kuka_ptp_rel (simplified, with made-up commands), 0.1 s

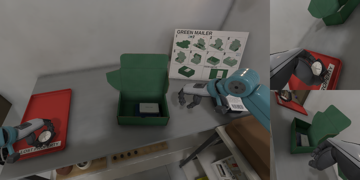R joints 31 46 -26 115 59 -74 -6, 458 -220 957, 0 0 -100, 71 70 0, 12, tips 15 33 125, 21 61 126, 4 60 125. L joints 37 92 -75 124 24 -26 59, 347 380 876, 0 0 -100, -97 24 0, 50, tips 16 -14 125, 20 -78 125, 3 -79 125. Torso joints 355. Base. Head 0 48. Camera 131 0 1410, 67 0 -74, 0 -100 0

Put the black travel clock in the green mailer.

R: PTP_REL {A1 0.08, A2 -0.07, A3 -0.05, A4 -0.12, A5 -0.01, A6 -0.02, A7 -0.04}
R: GRIP(12.3)
L: PTP_REL {A1 1.28, A2 -0.05, A3 2.72, A4 2.43, A5 4.08, A6 -4.09, A7 -1.63}
L: GRIP(35.1)
